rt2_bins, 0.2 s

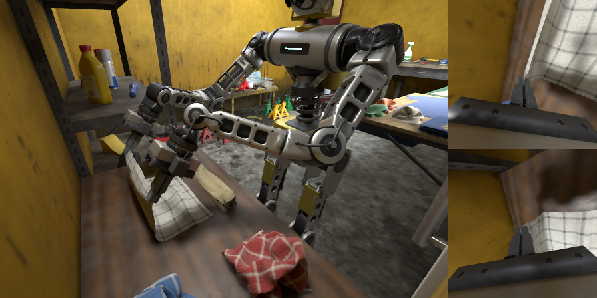R 638 -173 951, 61 1 -79, -79 -2 -61, 2. L 630 104 951, 62 2 -79, -79 -3 -62, 2. Base. Camera 686 518 1269, -45 -76 -46, -85 52 -2

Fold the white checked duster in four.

0 117 129 123 128 131 128 254 116 129 123 128 130 126 248 128 128 128
